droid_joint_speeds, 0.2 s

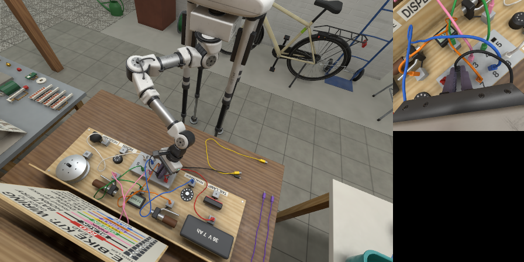R joints 38 97 -105 107 -123 81 -75, 819 48 874, 51 -29 -81, -49 -87 0, 11. Torso joints 641. Base. Camera 1041 255 1658, -54 -16 -83, -41 91 9

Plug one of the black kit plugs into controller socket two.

[0.00, -0.01, -0.01, 0.00, -0.01, 0.00, 0.01, 1.00, -0.001, 0.000, 0.000, 0.00]
